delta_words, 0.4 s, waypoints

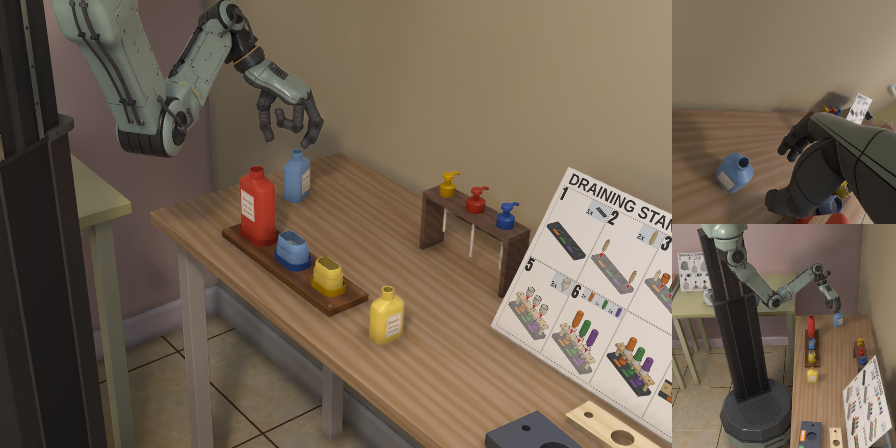R -83 819 1823, 0 100 0, 98 0 -21, 57, tips 20 18 149, 31 94 150, 8 94 150, -13 48 79. Base. Camera 983, 1 49 87, 100 -2 0

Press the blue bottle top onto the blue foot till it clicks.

R right 17 down 22 away 53 cw 12t500499500m500501500r500500500
